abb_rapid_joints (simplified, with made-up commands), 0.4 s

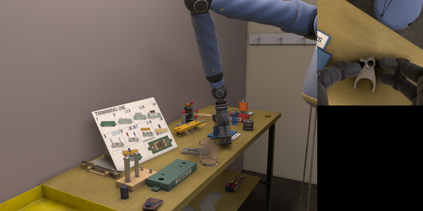R joints 105 -13 147 129 38 -10 86, 453 -356 14, -12 3 -99, 10 99 2, 31, tips 0 -27 158, 15 26 160, -15 27 160. Torso joints 874. Base. Camera 791 1245 573, 0 -98 -22, -100 1 -3
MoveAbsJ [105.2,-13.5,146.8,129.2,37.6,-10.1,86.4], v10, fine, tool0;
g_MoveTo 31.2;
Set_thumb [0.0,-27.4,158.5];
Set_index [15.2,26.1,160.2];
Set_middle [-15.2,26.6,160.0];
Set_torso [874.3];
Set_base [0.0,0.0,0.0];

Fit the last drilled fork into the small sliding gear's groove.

MoveAbsJ [104.6,-13.3,146.9,128.7,37.6,-10.6,86.5], v20, fine, tool0;
g_MoveTo 18.6;
Set_thumb [0.0,-22.7,158.5];
Set_index [15.2,17.9,160.2];
Set_middle [-15.2,18.4,160.0];
Set_base [0.0,0.2,0.0];
